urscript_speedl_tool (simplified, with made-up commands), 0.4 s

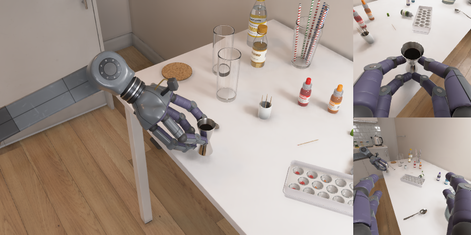R 378 453 164, -9 23 97, 100 -1 9, 151, tips 22 -87 176, 22 87 176, -22 87 176, -22 -87 176. L 34 653 655, 75 64 -16, -21 0 -98, 23, tips 22 20 176, 22 -22 176, -22 -8 175, -22 7 175. Camera 725, -1 67 74, 100 2 0

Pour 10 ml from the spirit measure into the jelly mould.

right: speedl(in_tool([0.000, 0.000, 0.000, 0.00, 0.00, 0.00]), a=5)
right: rq_move(0)
right: set_thumb([0.000, 0.000, 0.000])
right: set_index([0.000, 0.000, 0.000])
right: set_middle([0.000, 0.000, 0.000])
right: set_ring([0.000, 0.000, 0.000])
left: speedl(in_tool([0.035, 0.005, 0.010, 0.00, 0.00, 0.00]), a=5)
left: rq_move(244)
left: set_thumb([0.000, -0.012, -0.005])
left: set_index([0.000, 0.014, -0.007])
left: set_middle([0.000, 0.015, -0.006])
left: set_ring([0.000, -0.013, -0.007])
